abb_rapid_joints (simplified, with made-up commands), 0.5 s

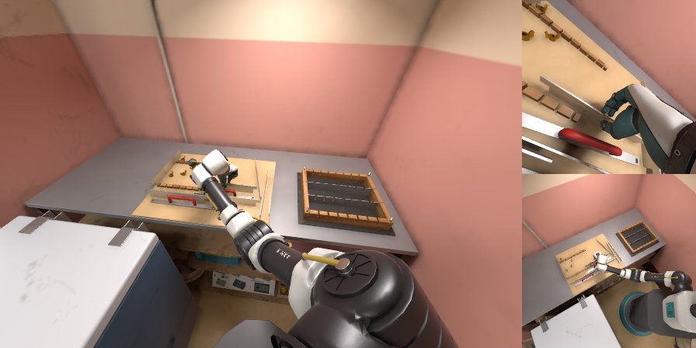R joints 42 11 63 -18 -78 47, 615 -410 52, 0 0 -100, 60 -80 0, 13, tips 15 33 124, 23 60 125, 6 61 125, -10 40 66, -21 39 59. Torso joints 358. Base. Head -45 38. Camera 68 -65 630, 53 -56 -64, -71 -70 2
MoveAbsJ [41.8,11.4,63.1,-18.2,-78.0,47.2], v10, fine, tool0;
g_MoveTo 12.6;
Set_thumb [15.1,33.1,124.3];
Set_index [23.4,60.5,125.1];
Set_middle [6.2,61.0,125.4];
Set_ring [-9.9,40.2,66.4];
Set_little [-21.3,39.0,59.5];
Set_torso [357.6];
Set_base [0.0,0.0,0.0];
Set_head [-45.5,38.1];

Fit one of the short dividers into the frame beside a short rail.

MoveAbsJ [41.7,11.3,63.0,-18.3,-77.7,47.3], v10, fine, tool0;
g_MoveTo 1.8;
Set_thumb [15.2,39.1,124.4];
Set_index [23.4,56.5,125.1];
Set_middle [6.3,54.9,125.5];
Set_ring [-10.0,39.8,66.3];
Set_little [-21.0,38.9,59.7];
Set_base [0.0,-0.1,0.0];
